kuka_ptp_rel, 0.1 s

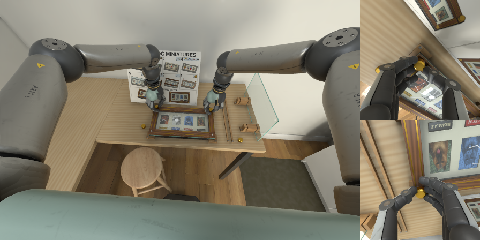R joints 102 14 -131 73 -53 23 65, 628 -137 54, -1 5 -100, 4 100 5, 14, tips 0 -15 143, 23 7 144, 0 16 146, -23 14 145. L joints 95 19 -116 68 -70 13 -90, 630 171 56, -1 2 -100, 64 -77 -2, 15, tips 0 15 144, 23 -13 146, 0 -18 147, -23 -9 144. Torso joints 710. Base. Head 4 54. Camera 129 5 646, 58 4 -82, 7 -100 0

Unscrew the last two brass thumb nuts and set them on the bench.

R: PTP_REL {A1 0.31, A2 -0.52, A3 -1.07, A4 -0.69, A5 0.57, A6 1.55, A7 -11.70}
R: GRIP(0.0)
L: PTP_REL {A1 -0.52, A2 -0.20, A3 1.08, A4 -1.29, A5 -0.96, A6 0.07, A7 10.06}
L: GRIP(0.1)
L: SET_thumb({thumb_x 0.0, thumb_y 2.4, thumb_z 1.0})
L: SET_index({index_x 0.0, index_y -2.0, index_z 0.5})
L: SET_middle({middle_x 0.0, middle_y -2.0, middle_z 0.6})
L: SET_ring({ring_x 0.0, ring_y -1.1, ring_z 1.1})
SET_torso({t1 -1.0})
